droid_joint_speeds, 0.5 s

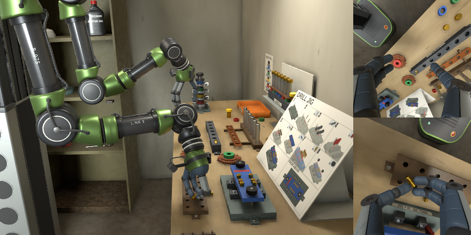R joints -14 -1 92 -40 -84 -98, 478 -193 29, 0 0 -100, -41 91 0, 2, tips 0 -10 129, 12 12 132, -12 6 130. L joints 5 -1 122 -21 -86 -151, 482 297 201, 0 0 -100, 77 64 0, 78, tips 0 48 146, 12 -47 147, -12 -47 147. Torso joints 766. Base. Camera 410 -1038 531, 2 96 -29, 100 -3 -4

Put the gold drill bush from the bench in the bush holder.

[-0.01, 0.03, 0.04, -0.01, -0.19, 0.11, 1.00, 0.000, 0.000, 0.000, 0.000, 0.000, 0.000, 0.000, 0.000, 0.000, 0.00, 0.00, 0.00, 0.00, 0.00, 0.00, 0.38, 0.000, 0.000, 0.000, 0.000, 0.000, 0.000, 0.000, 0.000, 0.000, 0.000, 0.000, 0.000, 0.000]
